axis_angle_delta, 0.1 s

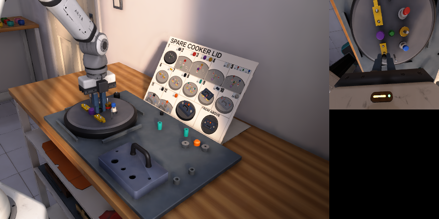R 533 41 98, 0 1 -100, 90 -43 0, 13. Base. Camera -113 -517 557, 79 38 -48, 45 -89 3

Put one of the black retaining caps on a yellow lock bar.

position: 0.0 0.0 -0.5; rotation: 0.83 -0.54 0.12 0.1; gripper: 0.0
base: 0.0 0.0 0.0
